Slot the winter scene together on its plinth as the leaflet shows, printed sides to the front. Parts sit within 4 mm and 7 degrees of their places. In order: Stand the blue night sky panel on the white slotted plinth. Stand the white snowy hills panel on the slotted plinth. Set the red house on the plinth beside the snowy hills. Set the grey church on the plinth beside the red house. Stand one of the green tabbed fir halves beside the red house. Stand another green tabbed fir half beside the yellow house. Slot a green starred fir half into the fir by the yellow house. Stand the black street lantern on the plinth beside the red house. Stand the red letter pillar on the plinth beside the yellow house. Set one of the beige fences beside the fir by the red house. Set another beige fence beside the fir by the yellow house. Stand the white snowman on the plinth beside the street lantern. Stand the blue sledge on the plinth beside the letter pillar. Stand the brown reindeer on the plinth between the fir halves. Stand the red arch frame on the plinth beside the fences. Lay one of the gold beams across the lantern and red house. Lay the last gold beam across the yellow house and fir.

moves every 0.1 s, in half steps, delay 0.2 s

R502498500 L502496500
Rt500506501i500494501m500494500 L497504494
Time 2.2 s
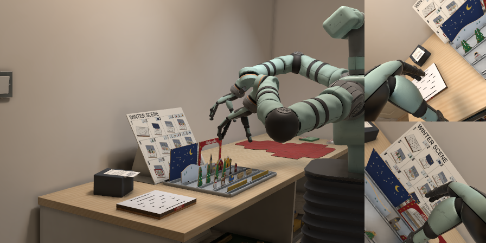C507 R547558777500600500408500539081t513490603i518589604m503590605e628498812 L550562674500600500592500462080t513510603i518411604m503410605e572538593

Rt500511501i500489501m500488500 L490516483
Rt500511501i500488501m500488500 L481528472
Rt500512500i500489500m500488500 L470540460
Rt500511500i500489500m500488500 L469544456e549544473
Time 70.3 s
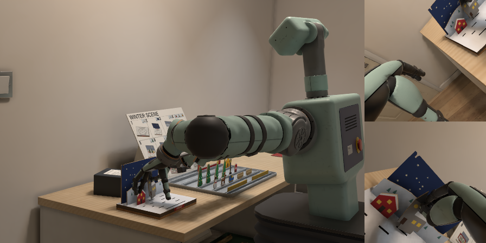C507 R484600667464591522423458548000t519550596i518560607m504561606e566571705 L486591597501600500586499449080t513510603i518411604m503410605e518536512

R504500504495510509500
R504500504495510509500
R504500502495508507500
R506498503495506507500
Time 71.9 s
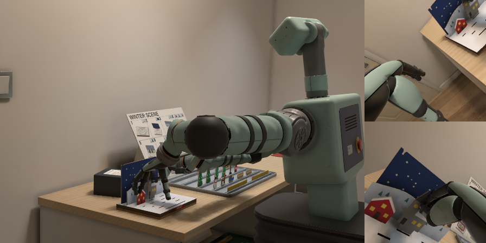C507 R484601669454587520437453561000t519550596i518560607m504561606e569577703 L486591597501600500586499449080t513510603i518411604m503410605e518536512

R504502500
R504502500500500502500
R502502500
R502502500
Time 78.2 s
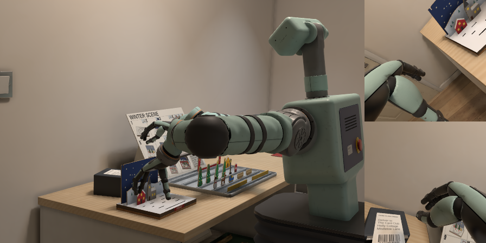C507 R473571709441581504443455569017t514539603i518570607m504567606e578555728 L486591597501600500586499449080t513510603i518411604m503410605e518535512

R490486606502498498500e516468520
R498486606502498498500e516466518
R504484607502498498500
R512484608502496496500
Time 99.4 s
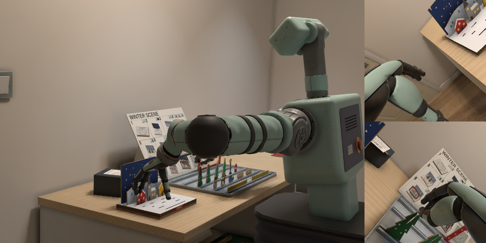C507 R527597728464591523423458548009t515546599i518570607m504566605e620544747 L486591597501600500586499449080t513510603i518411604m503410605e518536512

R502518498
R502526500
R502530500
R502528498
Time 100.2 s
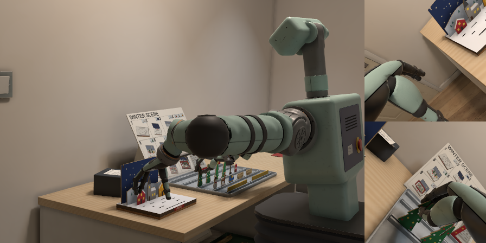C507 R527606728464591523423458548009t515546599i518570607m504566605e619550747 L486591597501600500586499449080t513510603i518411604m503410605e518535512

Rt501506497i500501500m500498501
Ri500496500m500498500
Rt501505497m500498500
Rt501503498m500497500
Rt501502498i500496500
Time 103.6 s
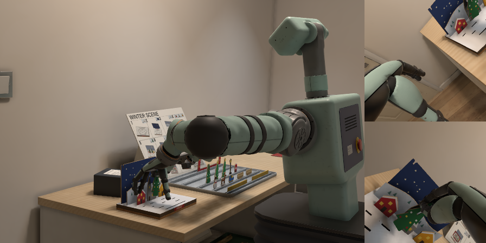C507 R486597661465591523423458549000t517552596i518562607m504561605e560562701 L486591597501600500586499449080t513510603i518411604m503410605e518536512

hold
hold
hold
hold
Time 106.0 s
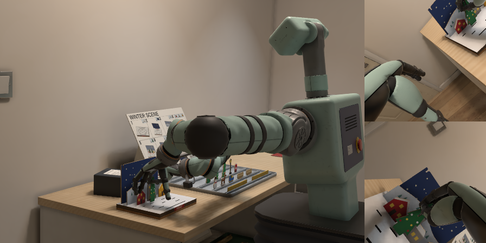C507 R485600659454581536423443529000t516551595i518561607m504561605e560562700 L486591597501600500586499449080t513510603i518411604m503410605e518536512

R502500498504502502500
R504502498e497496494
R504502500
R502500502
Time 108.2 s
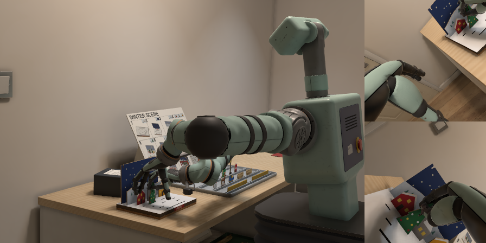C507 R485605659454580537423443529000t516551595i518561607m504561605e560564699 L486591597501600500586499449080t513510603i518411604m503410605e518536512

Rt500496503m500503501
Rt499497502i500502500
Rm500502500
Rt499497502
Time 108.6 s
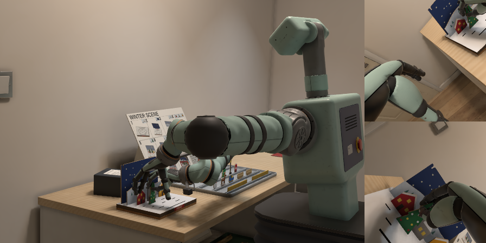C507 R485605659454580537423443529008t516544599i518564607m504565605e560564699 L486591597501600500586499449080t513510603i518411604m503410605e518536512

Ri499502500
hold
Rt500498501
Ri500502500
hold
R502494500
R502478500i500502500
R504458502
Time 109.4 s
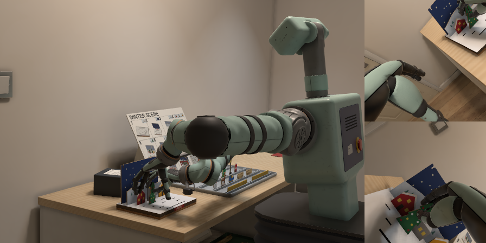C507 R485605659454580537423443529015t514540602i517568607m504566605e560564699 L486591597501600500586499449080t513510603i518411604m503410605e518536512

R507448509e496476516
R512446517i500502500e499474524
R524458535498502500500e514482540
R536472554496502498500e528488557
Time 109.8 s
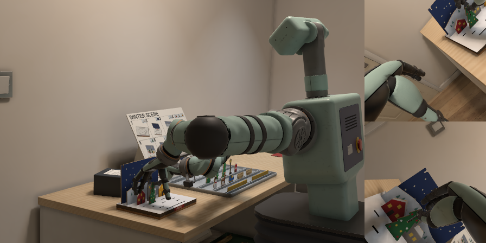C507 R485598660454581537423443529016t514540602i517570607m504566605e560561701 L486591597501600500586499449080t513510603i518411604m503410605e518536512

R546486572496502498500i500501500e540492571
R553494583496504500500e550492576
R555498587494504497500e558488575
R555500587492506497500i500501500e562484571
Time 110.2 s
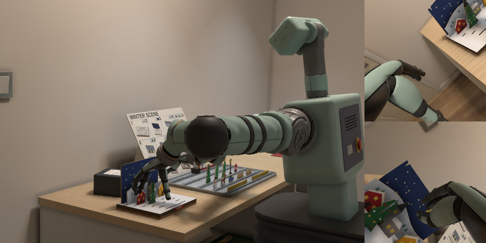C507 R493592673455582535423444531017t514540602i518572607m504566605e569557718 L486591597501600500586499449080t513510603i518411604m503410605e518536512

R555500587492506497500e567478568
R555500587492506497500e571474564
R555500587492506497500e576470559
R555500587493504495500e582468554
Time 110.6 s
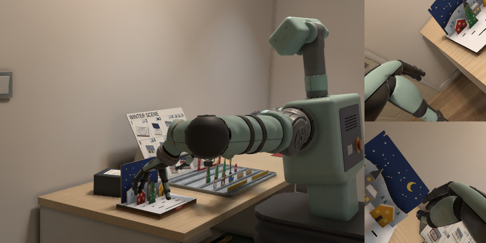C507 R505592692457585532423447537017t514540602i518572607m504566605e584552733 L486591597501600500586499449080t513510603i518411604m503410605e518535512

R553500586493504495500e583464546
R555500585492506497500e584462538
R555500585492506497500e585462530
R553498585494504497500e588460524
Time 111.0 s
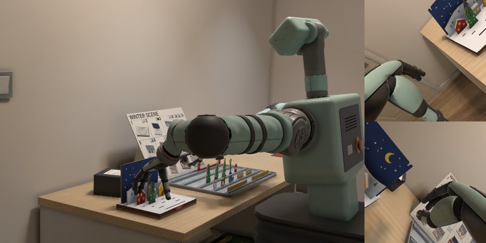C507 R515592709460587528423451541017t514540602i518572607m504566605e598547742 L486591597501600500586499449080t513510603i518411604m503410605e518535512

R553498585494504497500e585462516
R553500583494504497500e583464509
R548502574494502497500e570470502
R539506561e556476500
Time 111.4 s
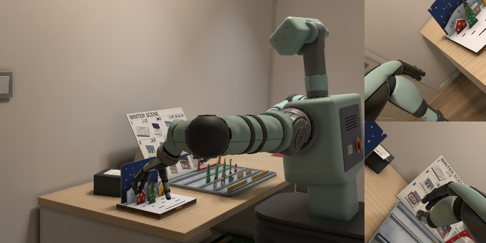C507 R528593729463590525424456547017t514540602i518572607m504566605e622536748 L486591597501600500586499449080t513510603i518411604m503410605e518536512

R528512541
R515514524
R507508509500502500500
hold
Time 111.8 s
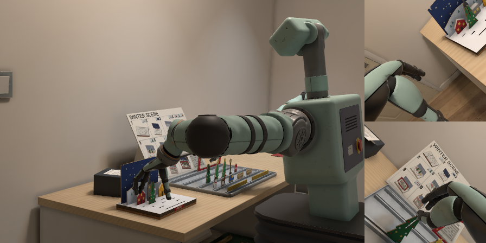C507 R536596741464590523424457548017t514540602i518572607m504566605e631533748 L486590597501600500586499449080t513510603i518411604m503410605e518535512

hold
hold
hold
hold
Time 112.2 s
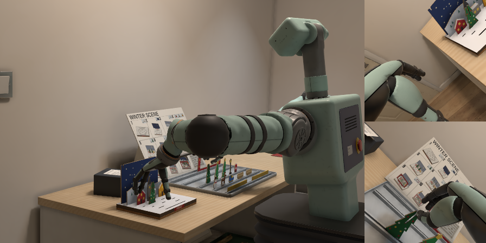C507 R536596742464590523424457549017t514540602i518572607m504566605e631534748 L486590597501600500586499449080t513510603i518411604m503410605e518535512

R500496498
hold
R500498498
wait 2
Rt501505498i500501499m500499500
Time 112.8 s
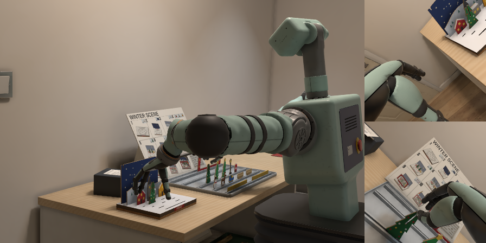C507 R536596742464590523424457549017t514540602i518572607m504566605e630534748 L486590597501600500586499449080t513510603i518411604m503410605e518535512

Ri500499500
Ri500498500
Ri500496500
Rt500501499i500498500
Rt500501499i500498500
hold
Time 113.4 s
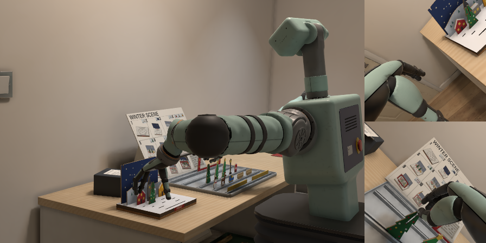C507 R536596742464590523424457549009t516546599i517569607m504566605e630534748 L486590597501600500586499449080t513510603i518411604m503410605e518535512

Rt500501500
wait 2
R502504502500498500500
R502512502
R502520500
R502526500
R502530500
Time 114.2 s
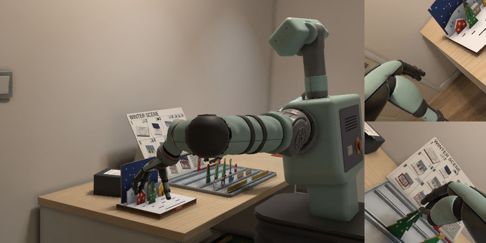C507 R536599742464591523423457548009t516546599i517569607m504566605e630535748 L486590597501600500586499449080t513510603i518411604m503410605e518535512

R502528498
R502516498498500500500
hold
hold
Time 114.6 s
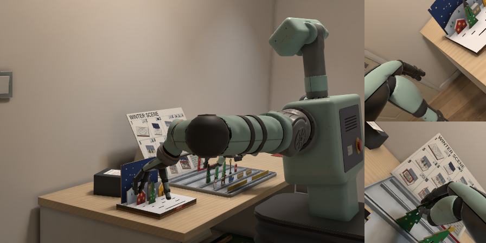C507 R536605742464591523423458548009t516546599i517569607m504566605e629539748 L486591597501600500586499449080t513510603i518411604m503410605e518535512

hold
Rt501505497i500496500m500498500
hold
hold
Rt501503497i500497499m500498500
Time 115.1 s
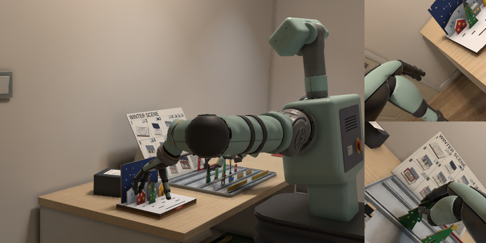C507 R536606742464591522423458549005t516548598i517567607m504565605e629539748 L486591597501600500586499449080t513510603i518411604m503410605e518535512

Rt500504497i501497500
Rt500505497i501496500
Rt500505496m500498500
Rt501505496
Rt501504497
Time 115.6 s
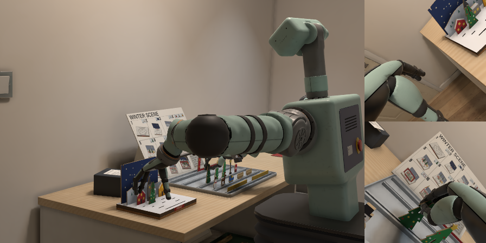C507 R536606742464591522423458549000t516552595i518563607m504563605e629539748 L486590597501600500586499449080t513510603i518411604m503410605e518535512

Rt501503499m499498500
Rt501502499
hold
R502494498
R502476498
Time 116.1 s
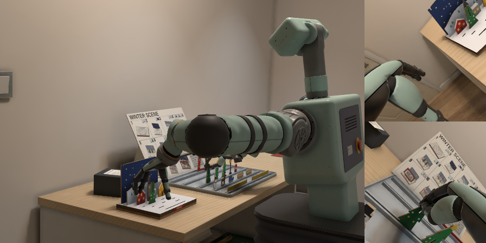C507 R536606742464591522423458549000t517554594i519563607m503562606e629539748 L486590597501600500586499449080t513510603i518411604m503410605e518535512

R500456498
R497446492
R490446481t500499501m501500500
R476460459m501500499e468488500
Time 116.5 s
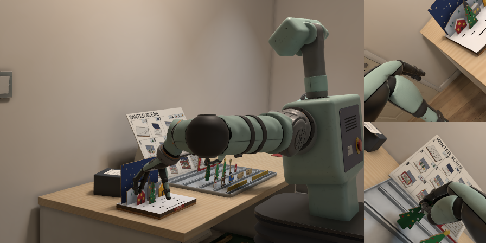C507 R535598741464591522423458549000t517553594i519563607m503561606e630535748 L486590597501600500586499449080t513510603i518411604m503410605e518535512

R465478440t500498501
R454490424
R449500414t501499501
R448502410t501501500i500498500m500500501e401538483
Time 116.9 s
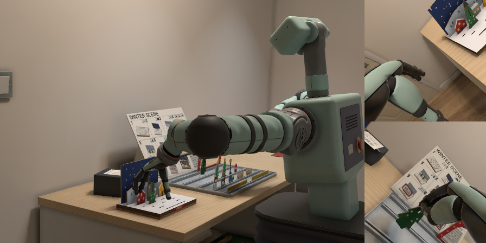C507 R528593729464591522423458549000t517551596i519562607m504561605e620536748 L486591597501600500586499449080t513510603i518411604m503410605e518536512

R446502409e398536474
R448504408e401538467
R450504410e406538457
R448502410e409536449
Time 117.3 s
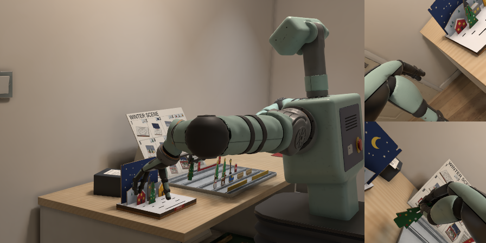C507 R517594712465591522423458549000t517551596i519562607m504562606e603543744 L486591597501600500586499449080t513510603i518411604m503410605e518536512

R448502410e414534442
R448502410500498500500e421530437
R450502412e427524433
R457504421e439522435
